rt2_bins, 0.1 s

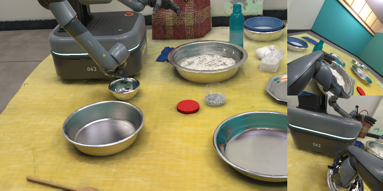R 128 -336 115, -42 9 -90, 13 99 4, 0, tips 17 35 107, 24 52 109, 6 44 70, -13 41 62. L 348 110 265, 17 -93 -32, -98 -15 -10, 96, tips 17 13 122, 29 -106 124, 6 -107 125, -18 -107 121. Camera 574 -1864 892, -17 85 -49, 99 14 -9

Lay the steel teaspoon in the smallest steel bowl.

0 127 131 116 128 128 120 255 128 128 128 128 128 128 128 128 128 128 128 128 128 128 128 128 128 128 0 128 128 128 128 128 128 128 128 128 128 128 128
